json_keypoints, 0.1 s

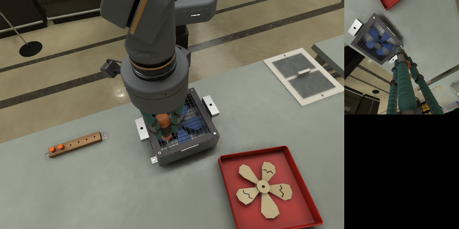R 602 -66 284, 0 0 -100, 98 21 0, 31. Base. Camera 807 -64 687, -50 4 -86, 15 99 -4
{"arm": {"points": [601.6, -65.8, 404.3, 577.2, -70.9, 284.2, 626.7, -60.1, 284.4]}, "base": [0.0, 0.0, 0.000]}

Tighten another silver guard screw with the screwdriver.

{"arm": {"points": [597.3, -87.2, 403.7, 580.1, -98.7, 283.7, 614.1, -75.2, 283.6]}}
